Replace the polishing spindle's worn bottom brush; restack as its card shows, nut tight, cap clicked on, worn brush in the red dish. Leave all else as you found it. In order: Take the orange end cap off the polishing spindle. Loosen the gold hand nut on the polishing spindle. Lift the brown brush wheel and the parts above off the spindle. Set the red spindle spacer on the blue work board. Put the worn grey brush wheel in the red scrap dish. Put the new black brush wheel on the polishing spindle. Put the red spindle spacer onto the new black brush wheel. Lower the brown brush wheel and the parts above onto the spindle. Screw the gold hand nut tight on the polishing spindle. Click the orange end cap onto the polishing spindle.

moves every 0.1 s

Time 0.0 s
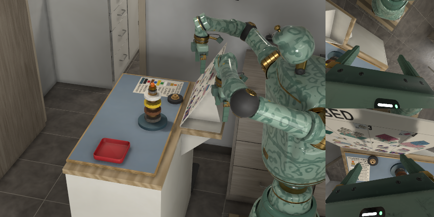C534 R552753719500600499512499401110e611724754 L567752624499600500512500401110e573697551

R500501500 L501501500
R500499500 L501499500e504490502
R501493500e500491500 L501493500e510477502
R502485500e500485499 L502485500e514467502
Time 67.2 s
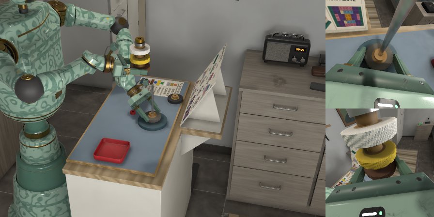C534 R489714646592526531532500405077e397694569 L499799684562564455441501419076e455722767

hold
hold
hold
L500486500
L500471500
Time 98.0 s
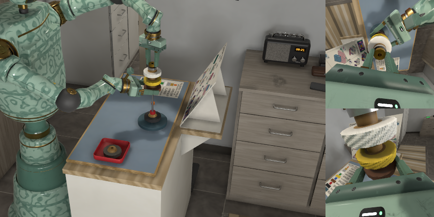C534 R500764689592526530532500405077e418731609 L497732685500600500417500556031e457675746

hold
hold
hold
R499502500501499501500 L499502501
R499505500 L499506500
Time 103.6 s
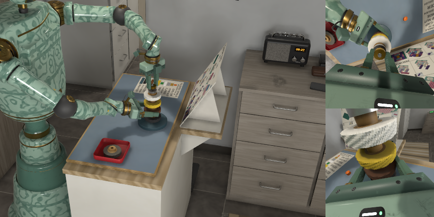C534 R500793689591526532533500406077e412745619 L497759685501600500582499558031e461702748

L498501500500560502500
L498501501500560502500
L498501501500560502500
L499502501500560502500
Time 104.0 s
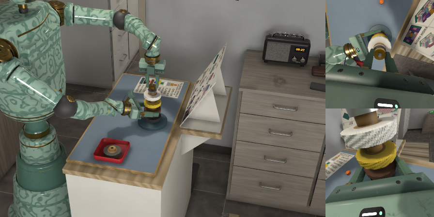C534 R500793689591526532533500406077e412745619 L497759685501600500596499472031e461707749

L499502501500560502500
L499502501500559502500
L499502501501559502500
L499502501501560502500
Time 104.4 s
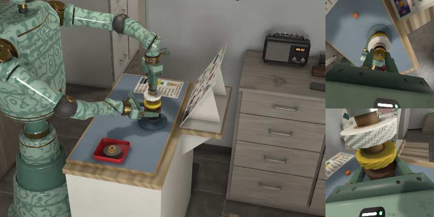C534 R500793689591526532533500406077e412745619 L497759685501600500539499408031e460712748

L499502501501560501500
L499502501501559501500
L499502501500560501500
L499502501500560501500
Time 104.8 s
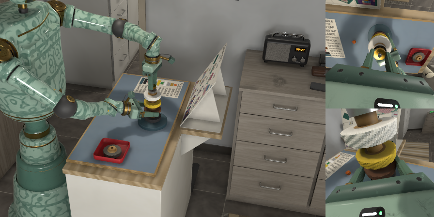C534 R500793689591526532533500406077e412745619 L497759685501600500452500412031e459717747

L500502500500560501500
L500502500500555501500
L500502500500534501500
L500502501500513501500
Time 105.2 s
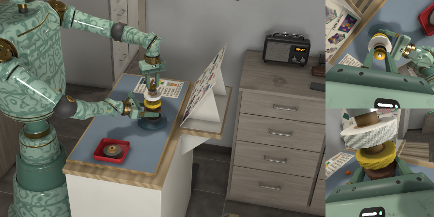C534 R500793689591526532533500406077e412745619 L497759685501600500406501467031e458721745

hold
hold
L500500500500500500500
hold
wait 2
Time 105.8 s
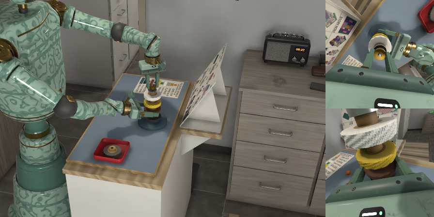C534 R500793689591526532533500406077e412745619 L497759685501600500405501470031e458721745

L500501500500499500510
L500502500501494501500
L500502501501474501500
L499500500500453500500
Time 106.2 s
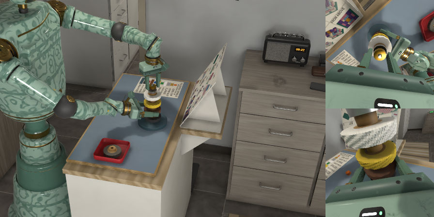C534 R500793689591526532533500406077e412745619 L497760685500600500416500445041e458720745

L499499501500443499500
L499499501500442499500
L499500500501442499500
L500500500501442500500
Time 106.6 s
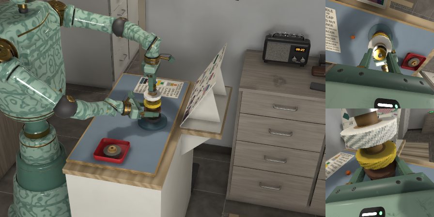C534 R500793689591526532533500406077e412745619 L497760685500600501489501401041e459716747

L500500500500441500500
L500500500500441499500
L499499500500441499500
L499499500500442500500
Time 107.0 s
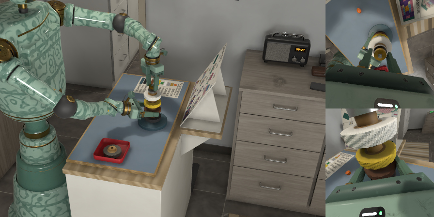C534 R500793689591526532533500406077e412745619 L497760685500600500570500429041e460711748

L500499500500442500500
L500500500501441500500
L500500500501441500500
L500499499500442499500
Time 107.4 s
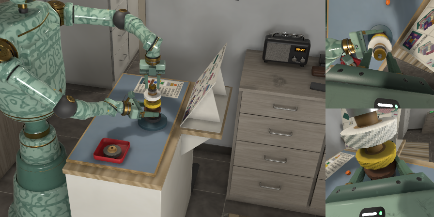C534 R500793689591526532533500406077e412745619 L497760685500600500600500510041e461706748

L500499500500442499500
L500499500500441500500
L500499500500441500500
L499500500501442500500
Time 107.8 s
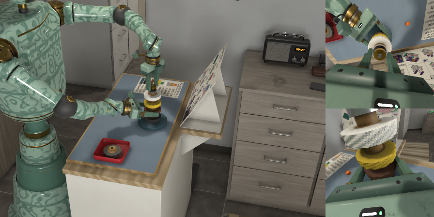C534 R500793689591526532533500406077e412745619 L497760685500600500555501583041e461701748

L499500500501442500500
L500499500500442499500
L500499500500442499500
L500499500500441500500
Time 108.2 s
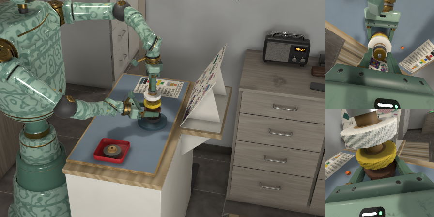C534 R500793689591526532533500406077e412745619 L497760685500600500460500592041e461694747

L500500500500441500500
L500500500500446499460e499486497
L499499500500467500500
L500499500500494500500
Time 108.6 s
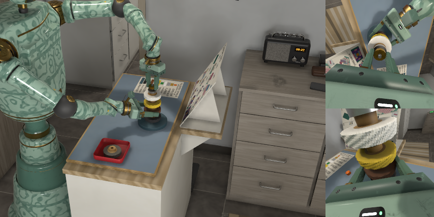C534 R500793689591526532533500406077e412745619 L497760685500600499421500561033e461691746

L500499500500524500500
L500499500500548500500
L500499500500558501500
L499499500500559501500
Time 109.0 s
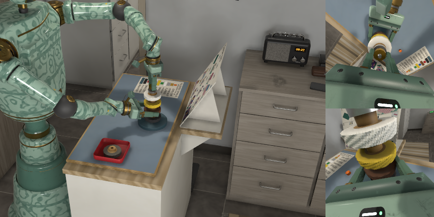C534 R500793689591526532533500406077e412745619 L497760685500600500478500598033e461695747

L499499500499559500500
L499499500499560501500
L499500500500559501500
L499500500499559501500
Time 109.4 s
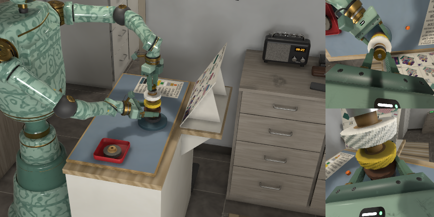C534 R500793689591526532533500406077e412745619 L497760685500600500563500578033e461701748

L499500500499559501500
L499500500499559501500
L499500500499559501500
L499500500500559501500
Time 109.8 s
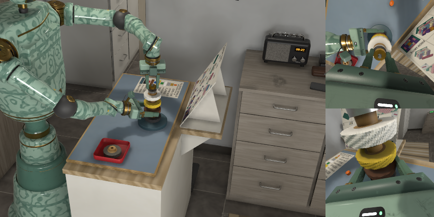C534 R500793689591526532533500406077e412745619 L497760685500600500600500500033e461706748

L499500500500559501500
L499500500500559502500
L499500500500560502500
L499500500500560501500
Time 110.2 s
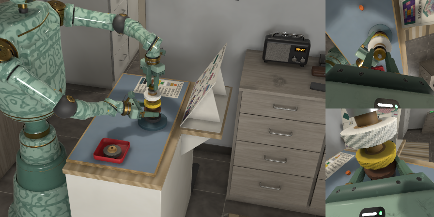C534 R500793689591526532533500406077e412745619 L497760685500600500562500422033e460711748

L499500500500559501500
L499500500500559501500
L499500500500559501500
L499500500500559501500
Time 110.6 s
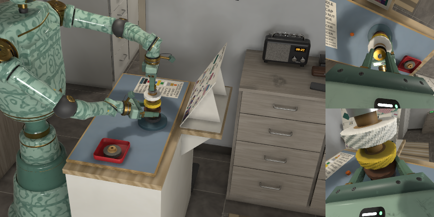C534 R500793689591526532533500406077e412745619 L497761685500600500478501402033e459716746

L499501500500559501500
L499501500499559501500
L499501500499559501500
L499501500499556501500
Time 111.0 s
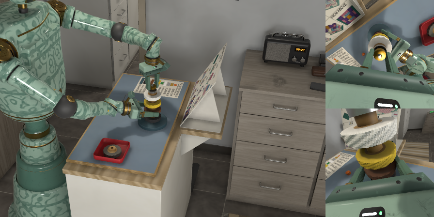C534 R500793689591526532533500406077e412745619 L497761685501600500410501455033e458721745

L499501500500535501500
L499500500500512501500
hold
hold
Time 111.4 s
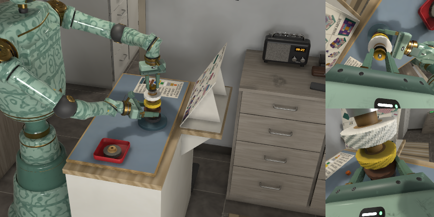C534 R500793689591526532533500406077e412745619 L497761685501600500403501475033e458722744

L498501501500499501510
L498501501500494501508
L499501501500474500500
L500500500500453499500
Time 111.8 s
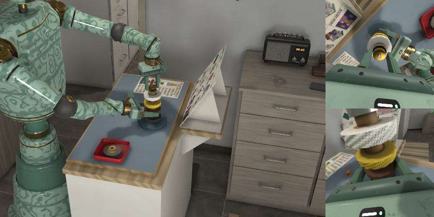C534 R500793689591526532533500406077e412745619 L497761686501600500414501450041e458722745

L500499500500443499500
L500499500500441500500
L499499500500441500500
L499499500501441500500
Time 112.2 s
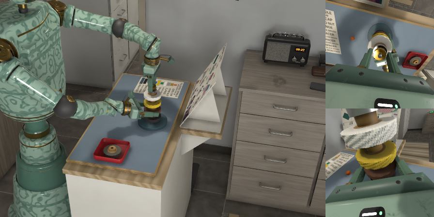C534 R500793689591526532533500406077e412745619 L497761685500600500485500401041e459717747

L500498500501441499500
L500499500500441499500
L500499500500441499500
L500499500500441500500
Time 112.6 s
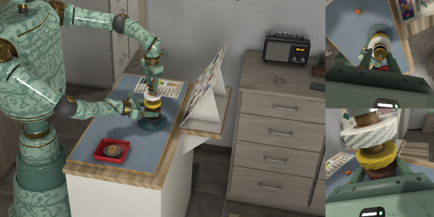C534 R500793689591526532533500406077e412745619 L497761685500600500568500426041e460712748

L500500500500441500500
L500500500501442500500
L500499500501442500500
L499499500500441500500
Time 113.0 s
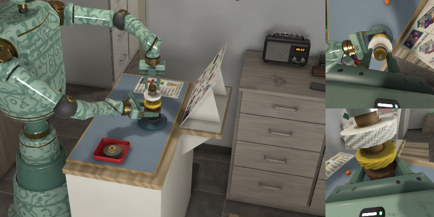C534 R500793689591526532533500406077e412745619 L497761685499600500600501506041e461707748

L500499501500441499500
L500500501501441499500
L499500500500441500500
L500499499500441500500
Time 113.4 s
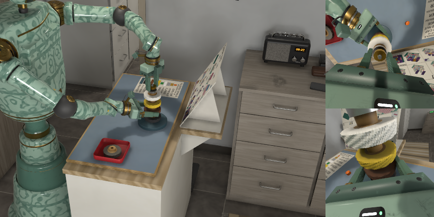C534 R500793689591526532533500406077e412745619 L497761685500600500557501582041e461702749

L500499500500441500500
L500499500500441499500
L500499500500442499500e500484498
L499500500500442500500
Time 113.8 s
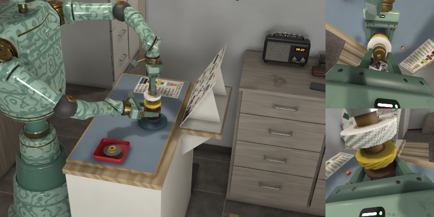C534 R500793689591526532533500406077e412745619 L497761685500600499473501596041e461696748

L500499500500441500500
L500500500501445500460
L500499500500467500500
L499499500500494500500
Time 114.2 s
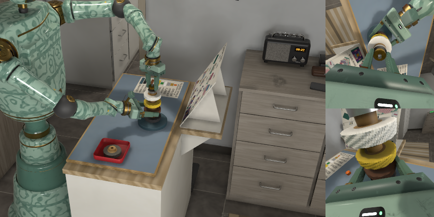C534 R500793689591526532533500406077e412744620 L497761685500600499422500562033e461691747

L499499501500524500500
L499499501500548500500
L499500501499558500500
L499500501499560501500
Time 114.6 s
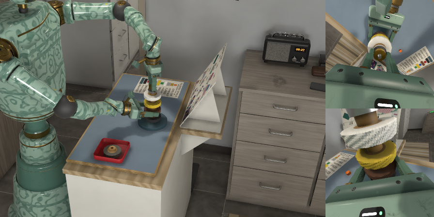C534 R500793689591526532533500406077e412744619 L497761685500600499479501598033e461695748

L499500501500561501500
L499500501500561501500
L499500500499559501500
L498500500499559501500
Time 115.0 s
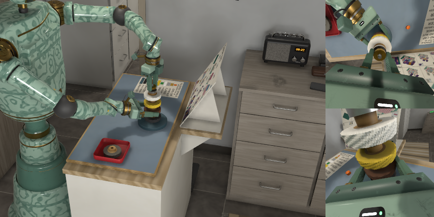C534 R500793689591526532533500406077e412744619 L497761685500600500564500577033e461701748

L498500500499559501500
L498500500499559501500
L498500500500560501500
L498500500500560502500
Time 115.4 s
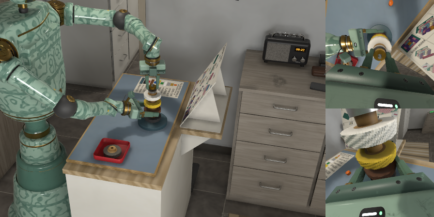C534 R500793689591526532533500406077e412744619 L497761685501600500600499498033e461707748

L498500500500559502500
L498500500500559502500
L498500500500559502500
L498500500500559502500
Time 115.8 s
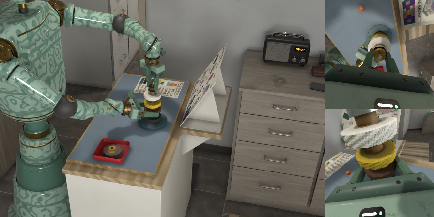C534 R500793689591526532533500406077e412744619 L497761685501600500561500421033e460712748

L497501500500560502500
L497501500500560501500
L497501501500559501500
L497501501500559502500
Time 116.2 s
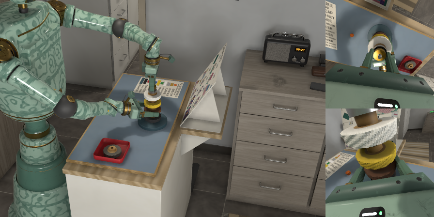C534 R500793689591526532533501406077e412744619 L497761685501600500477500403033e459717747

L497501501500559502500
L497501501500559501500
L497501501500560501500
L497501501500556501500
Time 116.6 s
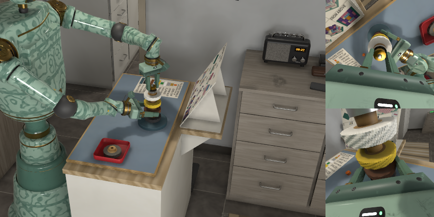C534 R500793689591526532533500406077e412744619 L497761685502600500410501457033e458721746

L498501501500534501500
L498501501500512501500
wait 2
L499499500500500500500
hold
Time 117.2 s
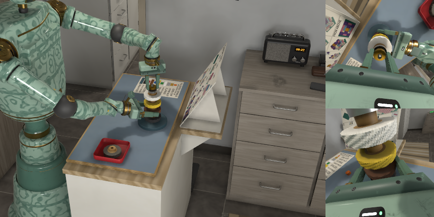C534 R500793689591526532533500406077e412745620 L497761685502600500403502477033e457723745

hold
hold
L499499500500500500500
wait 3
L499500500500500500510
L499500501500498501508
L498501501500493501500
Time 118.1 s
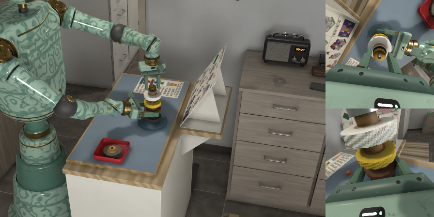C534 R500793689591526532533500406077e412744620 L497761685501600500403501476042e457723745

L499500501501473500500
L499500500501452500500
L500499500500443500500
L500499500500442499500
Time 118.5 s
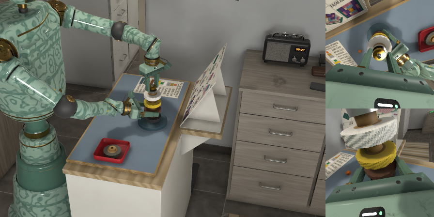C534 R500793689591526532533500406077e412745620 L497761685500600500434501425041e458719746

L500499500500441499500
L500499500500441500500
L500499500500441500500
L500499500501441500500
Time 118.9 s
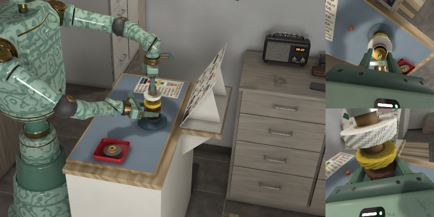C534 R500793689591526532533500406077e412745620 L497761685500600500517500401041e460714747

L500499500501441499500
L500499500501442499500
L499500500500442500500
L500500500500441500500
